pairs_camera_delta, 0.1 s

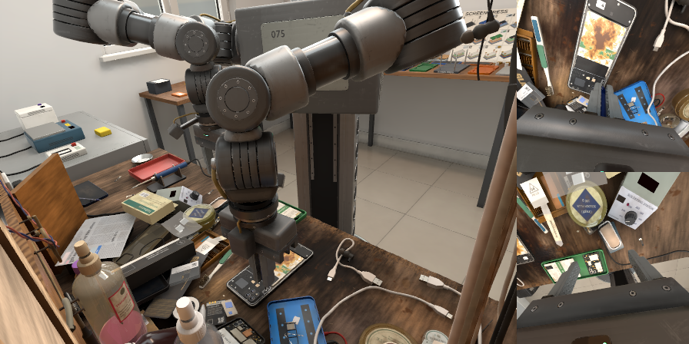R -82 5 724, 11 88 47, -68 -27 68, 88. L 9 168 500, 11 87 47, 78 22 -59, 8. Base. Camera 425, -11 -88 -47

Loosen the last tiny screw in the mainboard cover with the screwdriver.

R: position x=+0 y=+0 z=+0 | L: position x=+0 y=-1 z=+0 rotation rx=+0.8 ry=+5.9 rz=+3.1 grip=-8 | base forward=+0 left=+0 turn_left=+0.0
